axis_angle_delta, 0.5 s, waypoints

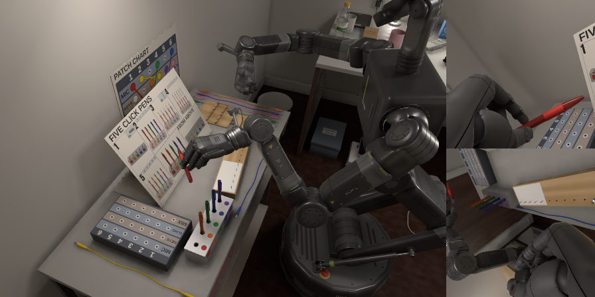R 488 -61 1047, -37 87 32, 22 41 -88, 4, tips 15 33 124, 16 61 125, 6 43 75, -10 40 66, -21 39 60. L 624 305 1009, 54 28 -79, -67 -42 -61, 0, tips 15 -37 125, 16 -56 126, 6 -44 67, -10 -42 59, -22 -41 53. Base. Camera 441 916 1695, 10 -71 -70, -99 -14 0

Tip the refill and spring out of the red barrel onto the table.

right position: 0.0 0.0 0.0; gripper: 0.4; thumb: 0.0 0.0 0.0; index: 0.0 0.0 0.0; middle: 0.0 0.0 0.0; ring: 0.0 0.0 0.0; little: 0.0 0.1 -0.1
left position: 0.1 0.0 0.1; rotation: -0.55 0.43 0.71 0.1; thumb: 0.1 -0.7 -0.2; index: 0.1 0.7 -0.2; middle: 0.0 0.0 0.0; ring: 0.0 0.0 0.0; little: 0.0 0.0 0.0
base: 0.0 0.0 0.0
